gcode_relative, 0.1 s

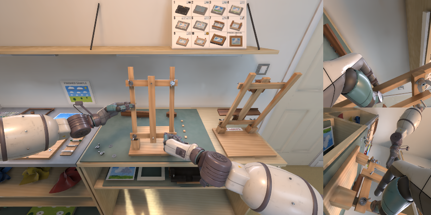R 698 -55 997, 97 2 -26, 3 99 17, 4, tips 22 40 153, 24 76 155, 9 55 93. L 801 155 1118, 6 -98 20, -96 0 27, 1, tips 21 -44 153, 24 -74 155, 9 -56 78. Base. Head 0 30. Camera 217 0 1443, 87 0 -50, 0 -100 0

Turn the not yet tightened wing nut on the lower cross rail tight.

T1 G91 G1 X0.0 Y0.0 Z0.0 A0.0 B0.0 C0.0 S4.7
T2 G91 G1 X0.9 Y0.0 Z-1.0 A0.0 B0.0 C0.0 S0.0
